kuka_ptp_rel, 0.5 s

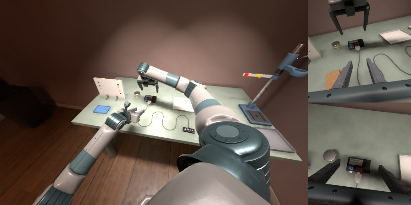R joints 60 55 -51 91 -134 100 80, 685 -549 128, 24 -38 -89, -85 -53 0, 128. L joints 47 -6 -66 94 -152 55 18, 566 -345 106, 38 -78 -50, -90 -44 0, 48. Torso joints 690. Camera 117 -62 624, 55 -52 -65, -69 -72 0

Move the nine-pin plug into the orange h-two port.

R: PTP_REL {A1 0.58, A2 -0.01, A3 0.18, A4 0.56, A5 0.29, A6 1.01, A7 0.12}
